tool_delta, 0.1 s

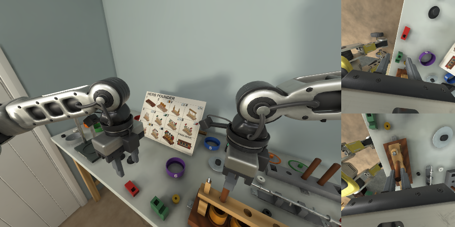R 147 275 181, 0 100 0, 51 0 86, 15. L -122 275 229, 0 100 0, 51 0 86, 43. Base. Camera 476, 0 44 90, 100 0 0

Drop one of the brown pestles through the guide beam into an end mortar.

R500500524500500500486 B500500500
